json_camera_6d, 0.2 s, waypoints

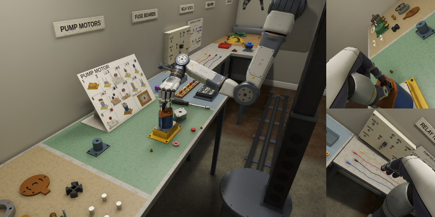R 592 -661 1462, -1 88 48, -86 -25 44, 96, tips 15 -12 123, 21 106 124, 4 106 125, -13 107 122, -28 104 102. L -1 -13 1005, -15 96 22, 46 -13 88, 0, tips 15 -35 125, 16 -57 126, 7 -44 64, -10 -42 56, -22 -42 51. Camera 608, 0 -88 -48
{"right": {"position": [0.592, -0.661, 1.462], "rotation": [-0.507, 0.409, -0.759, -0.862, -0.246, 0.443], "gripper": 0.096, "thumb": [0.015, -0.012, 0.123], "index": [0.021, 0.106, 0.124], "middle": [0.004, 0.106, 0.125], "ring": [-0.013, 0.107, 0.122], "little": [-0.028, 0.104, 0.102]}, "left": {"position": [-0.001, -0.013, 1.005], "rotation": [-0.875, -0.237, 0.423, 0.460, -0.130, 0.878], "gripper": 0.000, "thumb": [0.015, -0.035, 0.125], "index": [0.016, -0.057, 0.126], "middle": [0.007, -0.044, 0.064], "ring": [-0.010, -0.042, 0.056], "little": [-0.022, -0.042, 0.051]}}

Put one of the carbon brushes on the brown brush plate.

{"right": {"position": [0.592, -0.662, 1.462], "rotation": [-0.507, 0.409, -0.758, -0.862, -0.246, 0.444], "gripper": 0.096, "thumb": [0.015, -0.012, 0.123], "index": [0.021, 0.106, 0.124], "middle": [0.004, 0.106, 0.125], "ring": [-0.013, 0.107, 0.122], "little": [-0.028, 0.104, 0.102]}, "left": {"position": [0.000, -0.014, 1.008], "rotation": [-0.870, -0.244, 0.428, 0.468, -0.136, 0.874], "gripper": 0.000, "thumb": [0.017, -0.048, 0.120], "index": [0.018, -0.043, 0.121], "middle": [0.007, -0.044, 0.063], "ring": [-0.010, -0.042, 0.056], "little": [-0.021, -0.042, 0.051]}}
